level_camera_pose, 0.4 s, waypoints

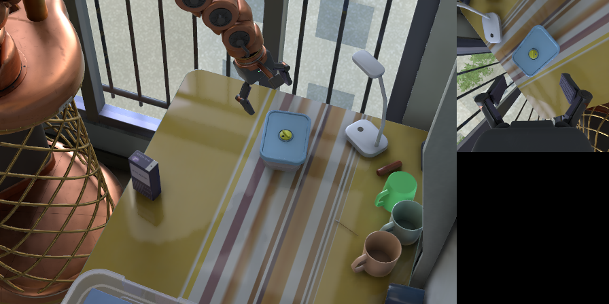R 104 1256 1079, 34 94 -4, -77 26 -58, 96. Camera 1442, 1 80 59, 100 -1 0
R526814520534594496423526442096

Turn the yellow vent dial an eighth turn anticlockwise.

done
